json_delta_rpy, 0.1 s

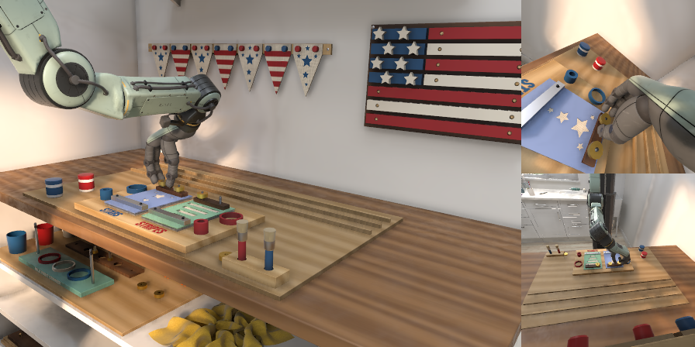R 506 325 67, -1 4 -100, -36 93 4, 29, tips 20 32 149, 31 80 150, 8 80 150, -13 48 80. Base. Camera 192 -825 380, 45 86 -24, 89 -45 2

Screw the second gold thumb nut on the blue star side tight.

{"arm": {"rotation": {"roll": -0.1, "pitch": 0.0, "yaw": 7.3}, "grip": 0.24, "thumb": {"thumb_x": 0.0, "thumb_y": 1.4, "thumb_z": 0.0}, "index": {"index_x": 0.3, "index_y": -1.9, "index_z": -0.5}, "middle": {"middle_x": 0.0, "middle_y": -1.5, "middle_z": 0.0}}}
